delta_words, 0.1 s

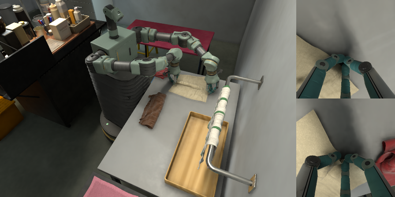R 148 974 1081, 0 100 0, -11 0 99, 7, tips 0 -20 147, 5 3 147, -8 4 146. L 410 971 964, 19 98 -9, 89 -21 -40, 3, tips 0 3 148, 9 -5 148, -14 -8 147. Base. Camera 1769, -3 73 68, 100 4 0

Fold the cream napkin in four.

R down 3 tipaway 0 close 7t500500500i495497500m503499500 L down 4 tipaway 0 close 3t500498499i492504498m504502500 B500500500
